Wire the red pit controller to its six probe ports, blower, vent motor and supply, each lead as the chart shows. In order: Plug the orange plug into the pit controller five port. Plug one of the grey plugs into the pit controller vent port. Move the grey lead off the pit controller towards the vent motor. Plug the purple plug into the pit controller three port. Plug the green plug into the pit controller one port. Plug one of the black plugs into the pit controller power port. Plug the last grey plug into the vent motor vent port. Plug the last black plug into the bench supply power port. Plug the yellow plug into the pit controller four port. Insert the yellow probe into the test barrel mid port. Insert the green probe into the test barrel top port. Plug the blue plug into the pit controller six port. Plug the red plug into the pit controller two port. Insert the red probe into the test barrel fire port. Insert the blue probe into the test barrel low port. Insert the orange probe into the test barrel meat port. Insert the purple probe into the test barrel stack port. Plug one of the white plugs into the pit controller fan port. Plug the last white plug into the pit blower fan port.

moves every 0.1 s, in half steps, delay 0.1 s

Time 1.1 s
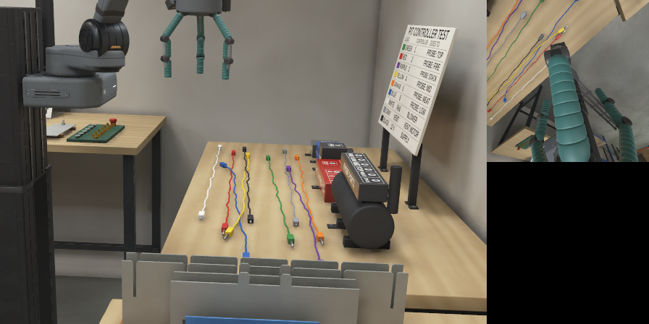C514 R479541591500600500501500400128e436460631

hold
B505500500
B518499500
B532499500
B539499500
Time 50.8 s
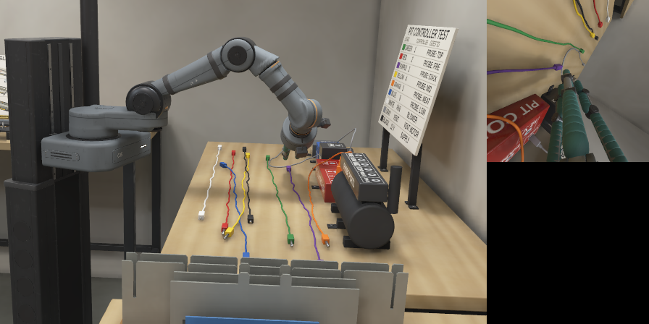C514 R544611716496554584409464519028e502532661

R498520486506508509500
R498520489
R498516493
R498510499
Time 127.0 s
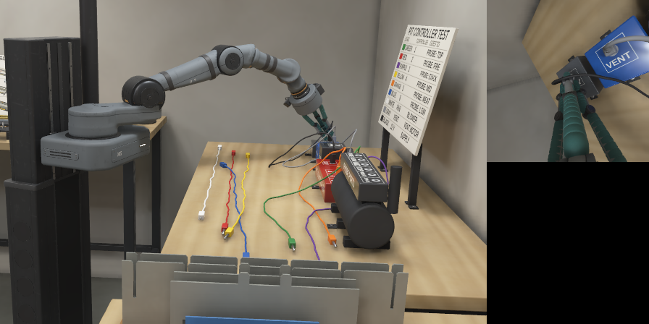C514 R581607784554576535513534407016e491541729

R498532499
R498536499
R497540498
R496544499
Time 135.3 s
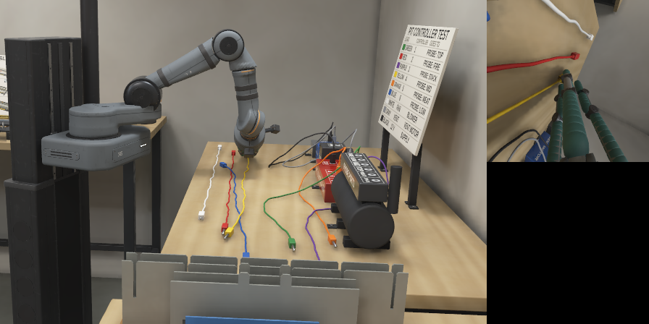C514 R510621767499550587413457524027e493528701

hold
hold
R500502500500500500490
R500502500500500500490
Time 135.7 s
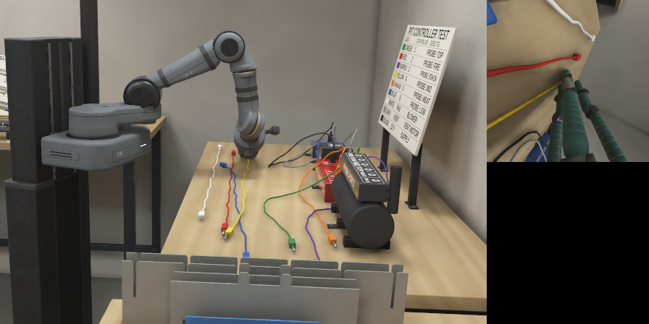C514 R510622767499550587413456524027e493529701

R503500500498500499474
hold
R500500500500500500500
hold
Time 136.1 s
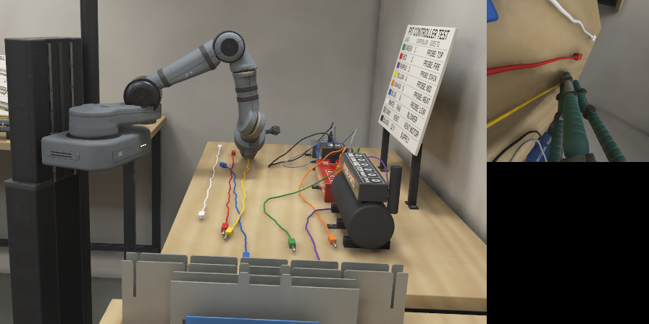C514 R511622767499550586413457524017e493529701

R500500500
hold
hold
hold
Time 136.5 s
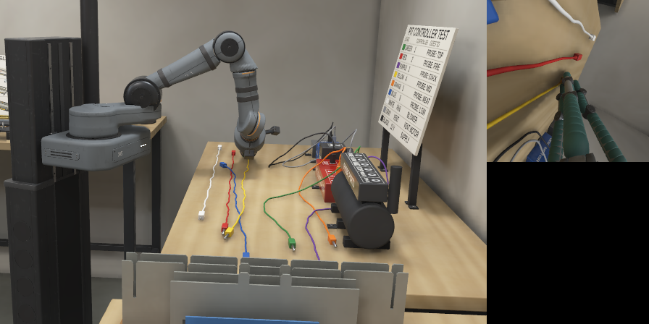C514 R510622767499550586413457524016e493529701

R500480493
R502458484
R506440472495496496500
R511430466488492493500
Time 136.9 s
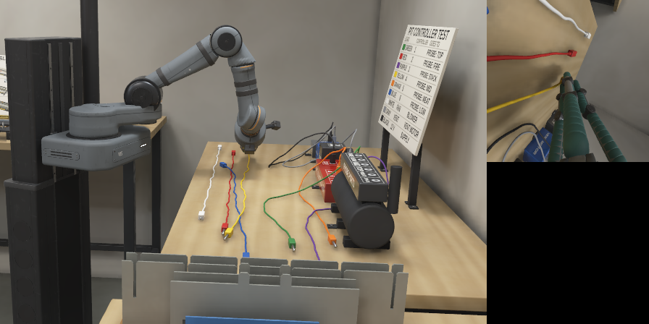C514 R511616765499551586413457524016e491525700

R517428460481488488500e440434490
R521432458475484484500
R521440458472482484500
R522446457472482484500
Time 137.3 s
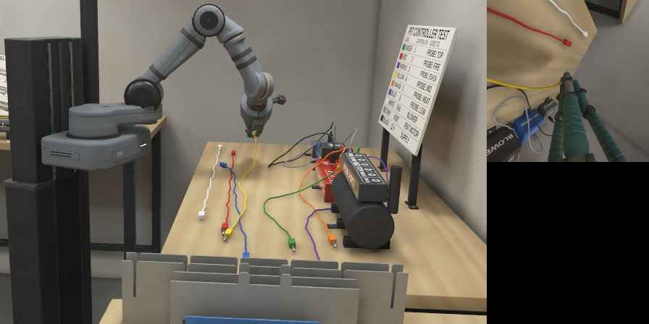C514 R515600756497564577407471521016e479510697

R525452454473482482500
R526454452473484482500
R527458448472484484500
R529460444470484483500
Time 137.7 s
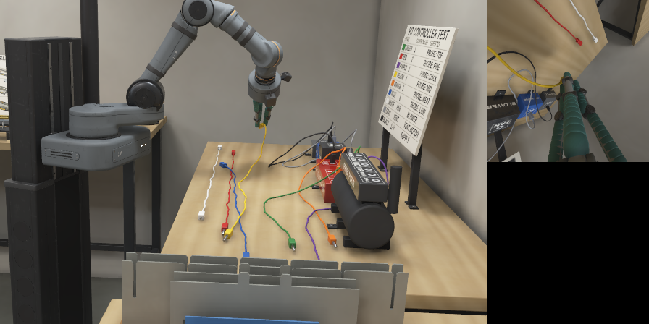C514 R521590745498579561402487514016e470504696

R530464443470484483500
R530468443472482484500
R533472440472482484500
R534476438473484482500
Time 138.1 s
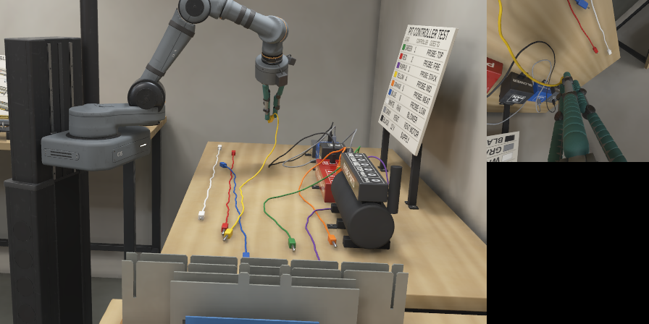C514 R527582733503591542400503501016e468502695

R534480438473484482500
R534482438470482483500
R534486438470482483500
R534490438472482484500
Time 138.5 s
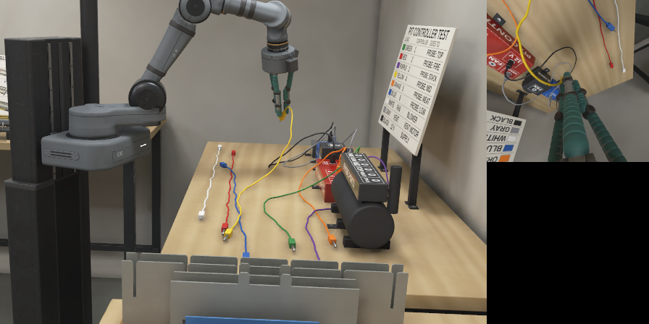C514 R535577719511597523402515486016e468501693

R536494439472482484500
R537498440472482481500
R536500442472482481500
R535502444470484483500
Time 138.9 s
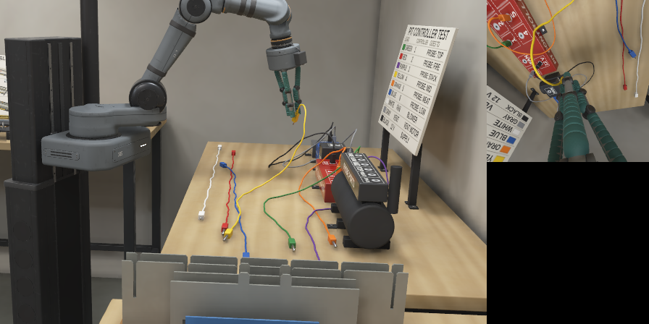C514 R544576705523597505408523468016e469501693

R535506446472484484500
R537510448473482482500
R542516444472482481500
R547524440473484482500
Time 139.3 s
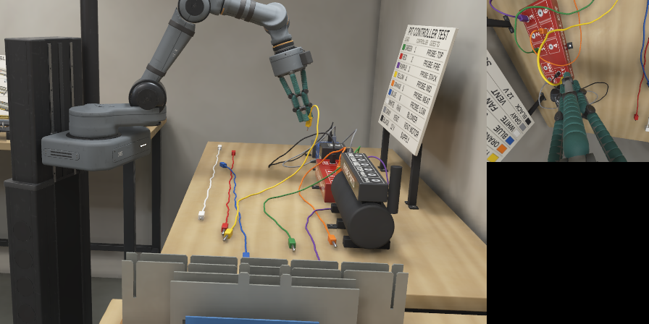C514 R552578693536593489417526451016e468501693

R554538438478488486500
R557552440486492489500
R550560453494496495500
R540560467
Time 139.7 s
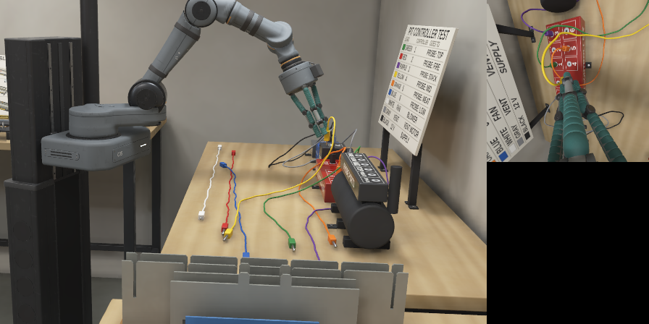C514 R564588680545587479424526441016e473504692

R526554482
R516544492
R508530496
R504520498
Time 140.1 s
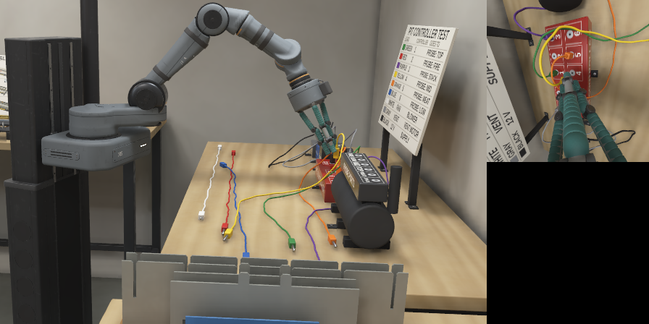C514 R570598677545587479424526440016e481510690

R501510498
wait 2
R499500502
R500504503
R502506504
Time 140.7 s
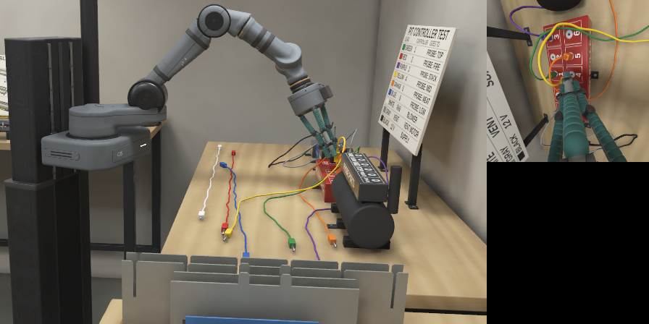C514 R570600677546587480424526441016e483511690

R503508502
R502510501
R500510500
R498510499
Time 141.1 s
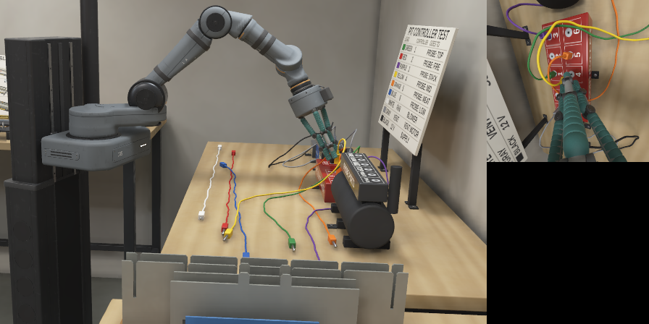C514 R570602677545587480424526441016e484512690

R500512500
R500512500
R500512500
R500512500
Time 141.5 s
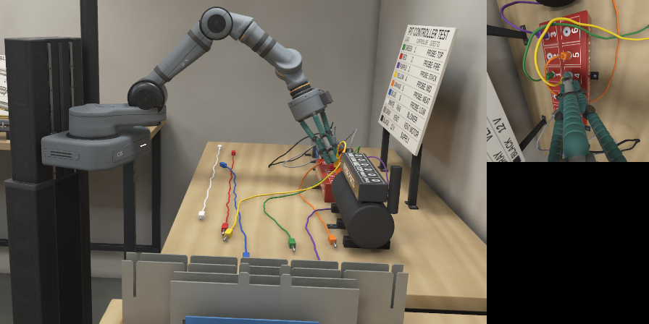C514 R570604677546587479424526441016e484512690

R499514502
R499514502
R499518502
R499518502
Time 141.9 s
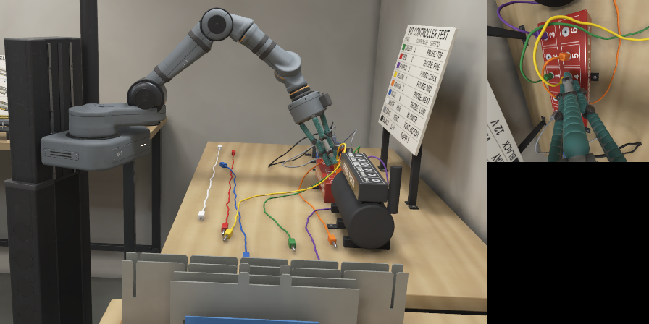C514 R570606677546586479424527441016e485513691

R499522502
R499526502
R499528502
R499528502
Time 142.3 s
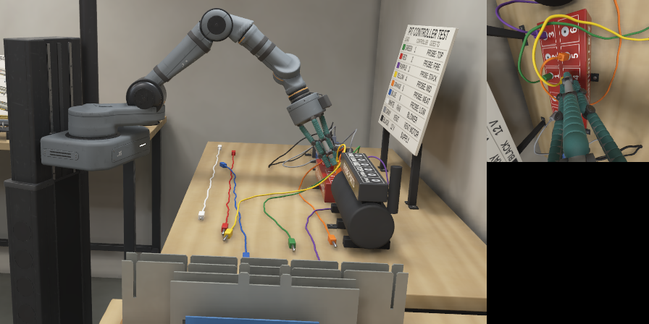C514 R570607677547586479424527440016e485514691

R499530502502500504500
R499536502
R499540502
R503504500501500506500
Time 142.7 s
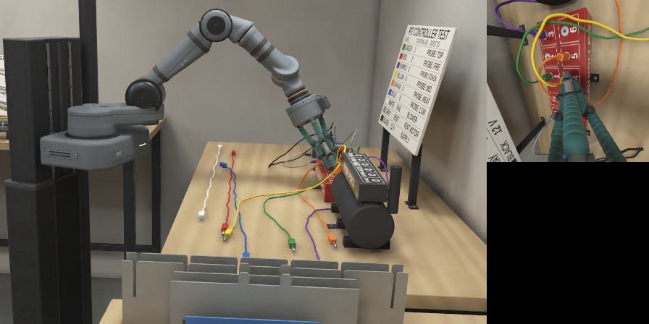C514 R570608677549585479425528440016e485514692

hold
hold
hold
hold
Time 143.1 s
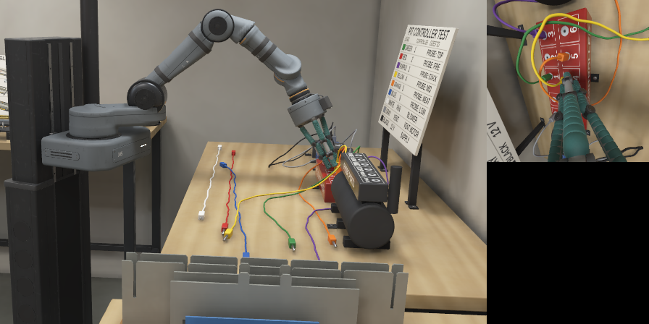C514 R571608677547586479424527440016e485514691

hold
R502502501
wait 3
R500500500
hold
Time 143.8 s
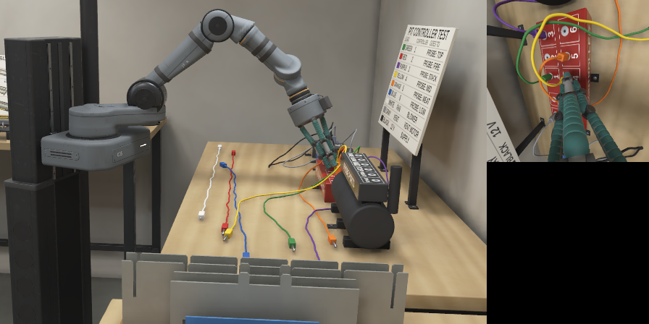C514 R571608677547586479424526440016e485514691

hold
hold
R500500500500500500511
hold
hold
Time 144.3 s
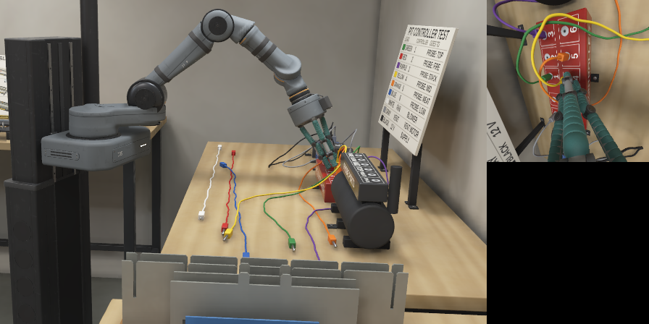C514 R571608677547586479424526440019e485514691

hold
R499498502
R488486503502500501500
R473470502
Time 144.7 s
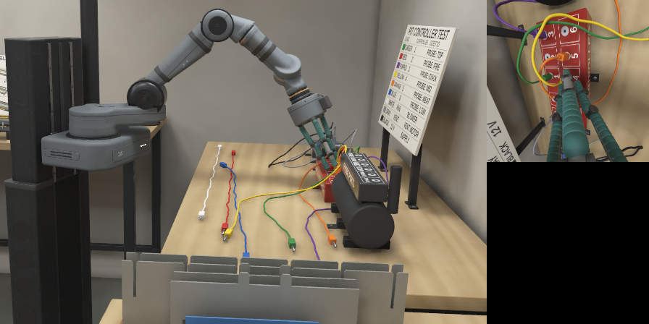C514 R570607677547586479424526440027e485513691

R460452493
R449442482500500503500
R438440466497494508500
R430444453494488515500
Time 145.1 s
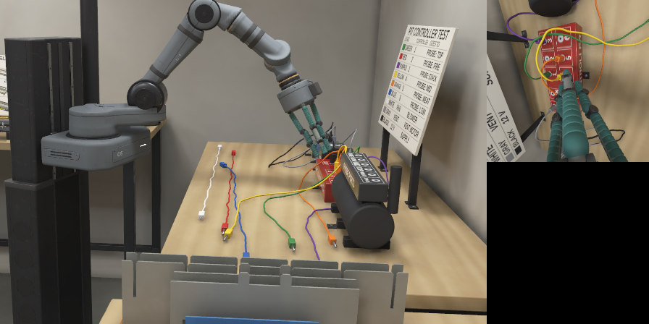C514 R561596675546586480425526440027e476506690

R436458449492484521500
R445472454488480526500
R455482456487478528500
R460488460487476528500
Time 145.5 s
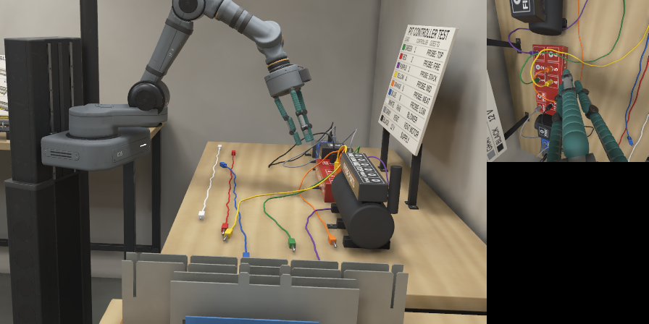C514 R547587664535591478431509428027e466499683

R463492460488476529500
R464494458487478528500
R467498458488478526500
R467500458488476526500
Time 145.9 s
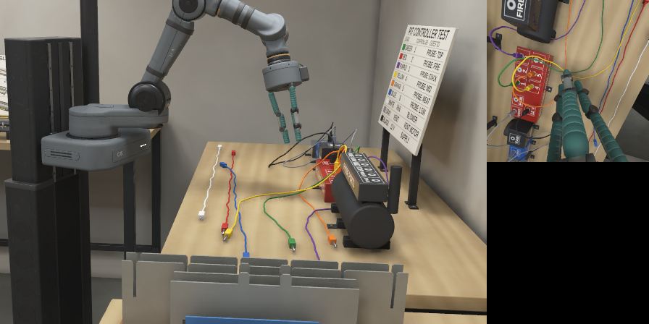C514 R539586655521594474445489417027e467499678

R467502458488476526500
R468502456488478526500
R468504456485478526500
R468508456485476526500
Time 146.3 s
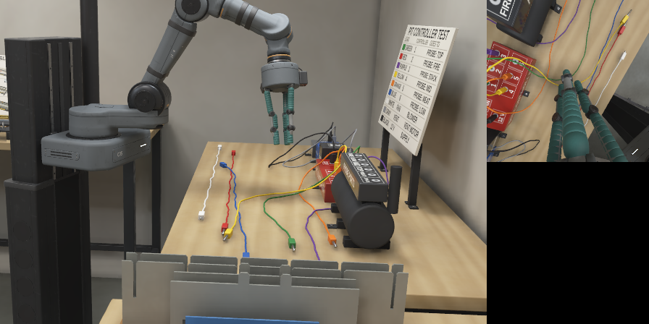C514 R532586645508594468465472411027e469500675

R468510456488476526500
R469510454488478526500
R470512453486478525500
R470514453486478525500
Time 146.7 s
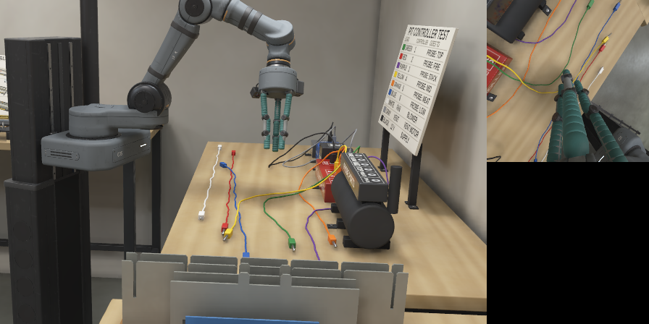C514 R525588635496591458489458410027e472502672

R472514454485478526500
R472516454485476526500
R474516455486478525500
R474516455486478525500
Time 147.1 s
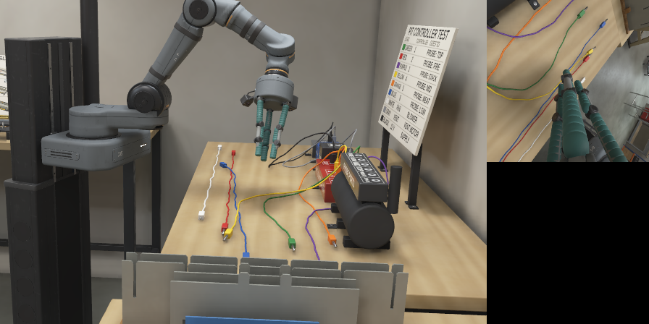C514 R519591624488584447514449415027e475503670

R474518455485478526500
R475518456485478526500
R477516458486478525500
R478516459486478525500
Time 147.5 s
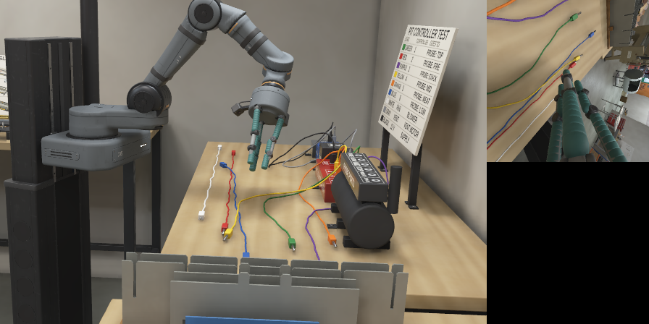C514 R514595614482575436538445425027e479506668

R478518459486478525500
R479518462486478525500
R480518463485478526500
R479518462485478526500
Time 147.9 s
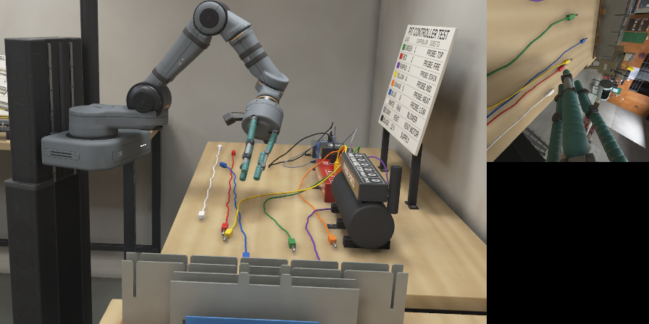C514 R509599605481564425560448440027e483508666

R478524456486478525500
R474530451488478523500
R473538450491484518500
R475544454496490509500
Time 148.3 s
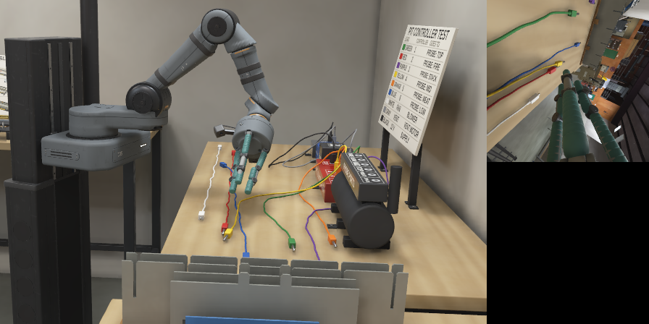C514 R504605595483552416578455456027e488514662

R482544467498496503500
R489538482
R496528492
R500520497
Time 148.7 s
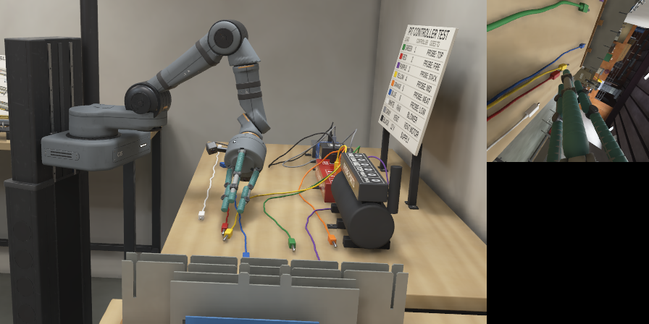C514 R500614588484550415581457459027e493521656

R501510498
hold
hold
R510502497500498500500
